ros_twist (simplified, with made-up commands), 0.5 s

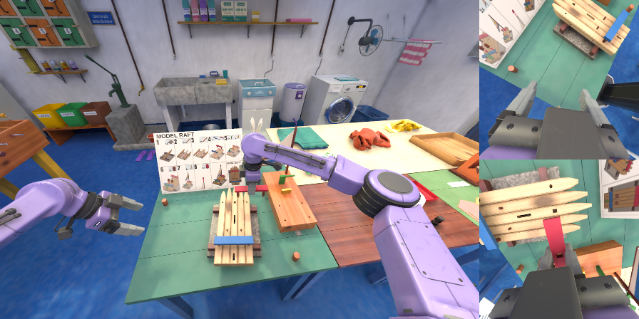R 552 -65 160, -1 -1 -100, 100 0 -1, 24. L 424 312 185, 22 -48 -85, -91 -42 0, 85. Base. Head -2 39. Camera 136 -3 655, 77 -3 -63, -4 -100 0

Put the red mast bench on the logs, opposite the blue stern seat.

right_twist: {linear: {x: 0.002, y: 0.079, z: -0.047}, angular: {x: 0.00, y: 0.00, z: -0.03}}
right_gripper: {position: 0.001}
left_twist: {linear: {x: 0.000, y: 0.000, z: 0.000}, angular: {x: 0.00, y: 0.00, z: 0.00}}
left_gripper: {position: 0.085}
cmd_vel: {linear: {x: 0.000, y: 0.000}, angular: {z: 0.000}}
head: {pan: 0.00, tilt: 0.00}
